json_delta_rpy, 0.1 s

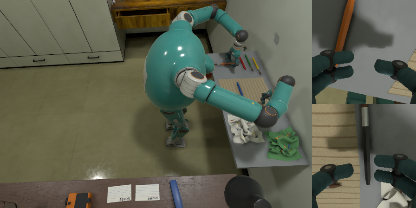R 506 -194 885, 0 0 -100, 2 -100 0, 26, tips 0 -22 129, 12 21 131, -12 21 131. L 391 178 883, 0 -2 -100, 27 -96 2, 26, tips 0 22 130, 12 -21 131, -12 -21 131. Base. Camera -124 -741 1840, -3 53 -85, 100 -2 -5

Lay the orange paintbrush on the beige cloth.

{"right": {"grip": 0.20}, "left": {"position": {"x": -1.4, "y": 7.8, "z": -1.2}, "rotation": {"roll": 0.2, "pitch": -0.1, "yaw": -2.7}}}
